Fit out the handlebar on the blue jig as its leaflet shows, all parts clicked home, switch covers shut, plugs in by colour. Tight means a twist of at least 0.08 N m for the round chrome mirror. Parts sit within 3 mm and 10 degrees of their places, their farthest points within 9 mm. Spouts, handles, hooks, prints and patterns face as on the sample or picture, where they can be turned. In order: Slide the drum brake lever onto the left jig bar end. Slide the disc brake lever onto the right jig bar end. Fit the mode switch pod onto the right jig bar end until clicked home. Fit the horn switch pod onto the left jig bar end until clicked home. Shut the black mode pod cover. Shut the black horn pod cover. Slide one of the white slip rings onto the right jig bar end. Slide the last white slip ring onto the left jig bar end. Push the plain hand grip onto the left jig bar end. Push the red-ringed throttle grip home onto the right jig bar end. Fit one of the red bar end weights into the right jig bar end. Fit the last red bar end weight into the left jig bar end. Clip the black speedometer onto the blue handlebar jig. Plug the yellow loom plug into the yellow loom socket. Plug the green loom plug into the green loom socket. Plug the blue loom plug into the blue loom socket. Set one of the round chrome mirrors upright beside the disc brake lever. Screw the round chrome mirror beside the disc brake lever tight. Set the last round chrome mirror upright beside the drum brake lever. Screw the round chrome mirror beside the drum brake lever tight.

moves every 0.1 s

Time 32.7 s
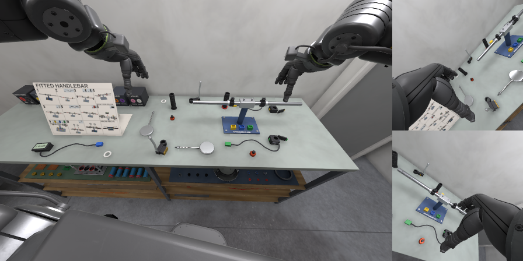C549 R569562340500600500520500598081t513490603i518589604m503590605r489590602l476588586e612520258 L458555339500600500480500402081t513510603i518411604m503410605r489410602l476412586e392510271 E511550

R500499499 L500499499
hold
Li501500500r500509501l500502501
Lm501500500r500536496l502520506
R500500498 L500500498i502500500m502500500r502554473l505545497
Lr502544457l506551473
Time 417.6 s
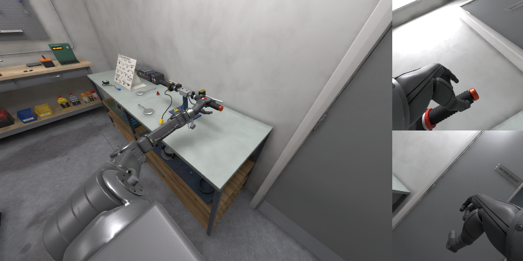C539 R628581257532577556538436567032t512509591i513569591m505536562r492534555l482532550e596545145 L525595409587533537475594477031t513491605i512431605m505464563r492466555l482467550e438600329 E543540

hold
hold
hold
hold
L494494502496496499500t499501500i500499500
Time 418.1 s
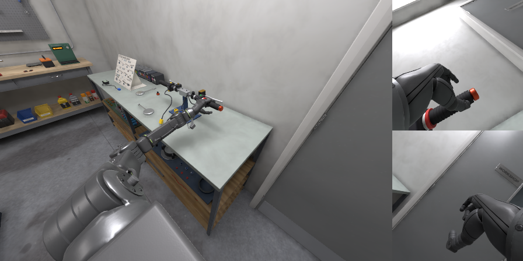C539 R628581257531577556538436567032t512509591i513569591m505536562r492534555l482532550e596545145 L524595409587533537475594477031t513491605i512431605m505464563r492466555l482467550e438600329 E543540

L488488505491492497500
L482481508487488496500
L479478509485486495500
L477477510483484495500
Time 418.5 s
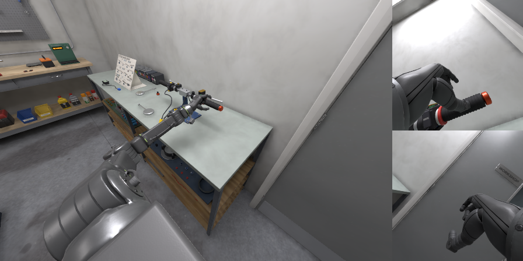C539 R628581257531577556538436567032t512509591i513569591m505536562r492534555l482532550e596545145 L519589413583535544483590460032t512492605i512430605m505464563r492466555l482467550e434599327 E543540

L477477510483484495500
L477476511483484495500
L477475511483484495500
L477476511483484495500
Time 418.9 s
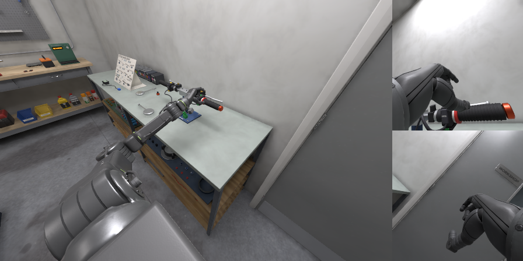C539 R628581257531577556538436567032t512509591i513569591m505536562r492534555l482532550e596545145 L511581417576541551497580440032t512492605i512430605m505464563r492466555l482467550e429597326 E543540

L477476511482484495500
L477476511483484495500
L477476511483484495500
L480479509486486496500
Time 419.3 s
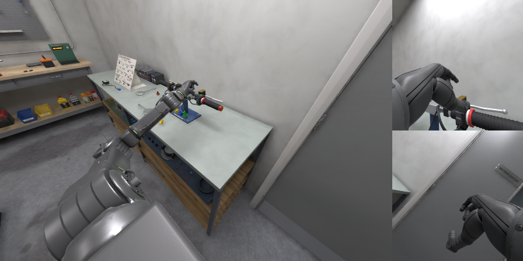C539 R628581257532577556538436567032t512509591i513569591m505536562r492534555l482532550e596545145 L503574421569547555513566426032t512492605i512430605m505464563r492466555l482467550e428594328 E543540

L484484507488489497500
L490490504e499489505
hold
L498497500499499500500
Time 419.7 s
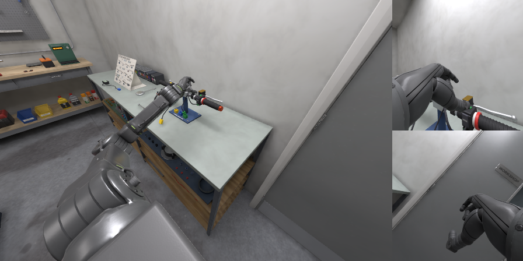C539 R628581257531577556538436567032t512509591i513569591m505536562r492534555l482532550e596546145 L500571423566551556520560422032t512492605i512430605m505464563r492466555l482467550e428590329 E543540

hold
hold
hold
B500502500
B501507500
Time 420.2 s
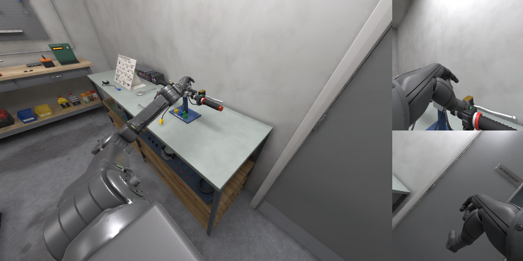C539 R628582257531577556538436567032t512509591i513569591m505536562r492534555l482532550e596546145 L500571423565551556520560422032t512492605i512430605m505464563r492466555l482467550e428590330 E543540

B503514500
B505522500
B506530499
L497502502 B507537499
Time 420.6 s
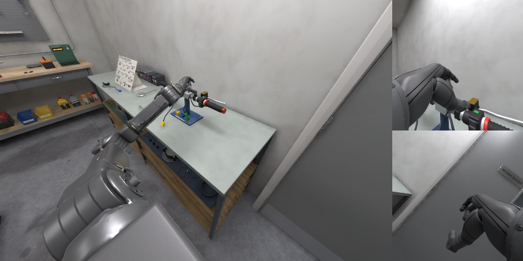C539 R628582258531577556538436567032t512509591i513569591m505536562r492534555l482532550e595546145 L500571424565551556520560422032t512492605i512430605m505464563r492466555l482467550e427590330 E543540

B508543499
B510549499
B511554499
B511559499
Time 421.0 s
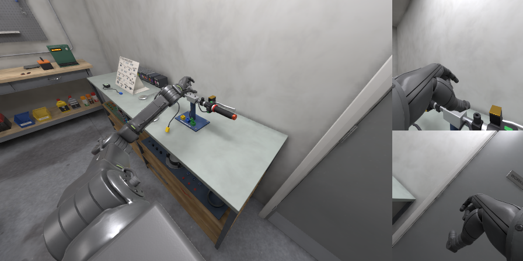C539 R628582257531577556538436567032t512509591i513569591m505536562r492534555l482532550e596546145 L500571423565551556520560422032t512492605i512430605m505464563r492466555l482467550e428590330 E543540

B512563499
B513566499
B513567499
B513569499
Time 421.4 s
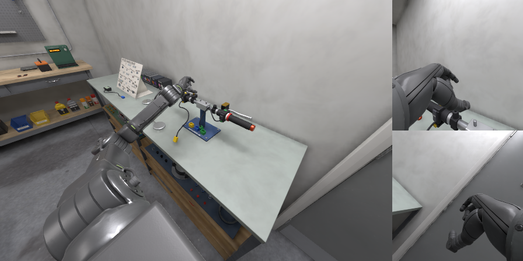C539 R628581257531577556538436567032t512509591i513569591m505536562r492534555l482532550e596546145 L500571423565551556520560422032t512492605i512430605m505464563r492466555l482467550e428590329 E543540

B514569498
B514569498
B513567499
B513565499
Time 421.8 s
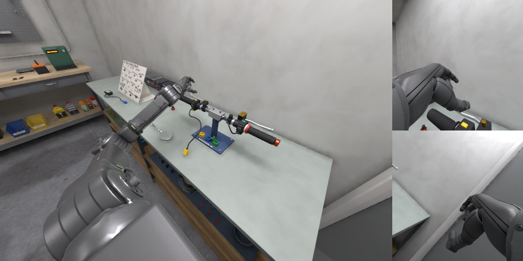C540 R628581257531577555538436567032t512509591i513569591m505536562r492534555l482532550e596546144 L500571423565551556520560422032t512492605i512430605m505464563r492466555l482467550e428590329 E543540

B512562499
B511558499
B510553499
B510548499
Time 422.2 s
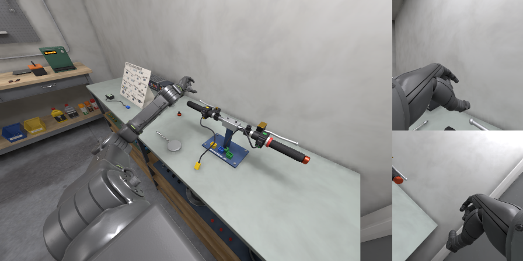C540 R628581257532577555538436567032t512509591i513569591m505536562r492534555l482532550e596546144 L500571423566551556520559422032t512492605i512430605m505464563r492466555l482467550e428590329 E543540

B508542499
B507536499
B506528500
B504521500
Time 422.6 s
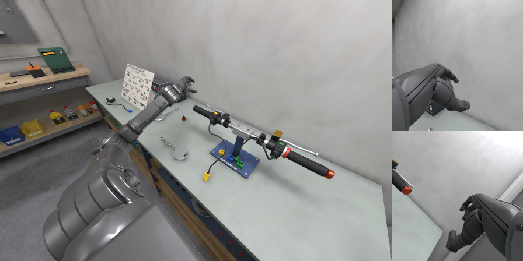C540 R628581257532577555538436567032t512509591i513569591m505536562r492534555l482532550e597546144 L500571423566551556520559422032t512492605i512430605m505464563r492466555l482467550e428590329 E543540

B502513500
B501506499
hold
hold
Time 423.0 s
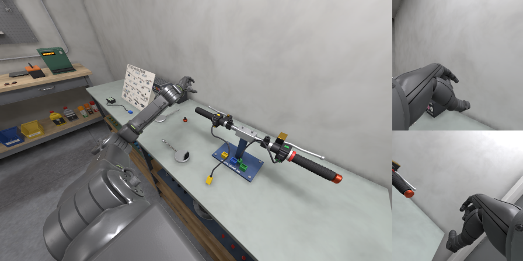C540 R628581257532577555538436567032t512509591i513569591m505536562r492534555l482532550e596545144 L500571423566551556520560422032t512492605i512430605m505464563r492466555l482467550e428590329 E543540

hold
hold
hold
L494512502496496499500
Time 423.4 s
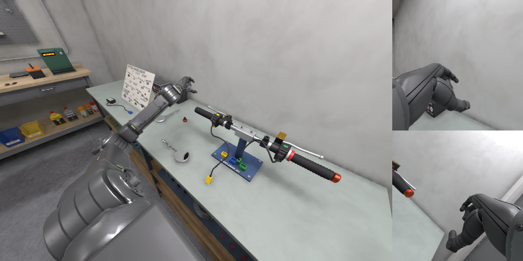C539 R628581257531577556538436567032t512509591i513569591m505536562r492534555l482532550e596546144 L500571423565551556520560422032t512492605i512430605m505464563r492466555l482467550e428590329 E543540

L489526505491492498500
L484540509486488496500
L481547511484486495500
L479550512483485495500
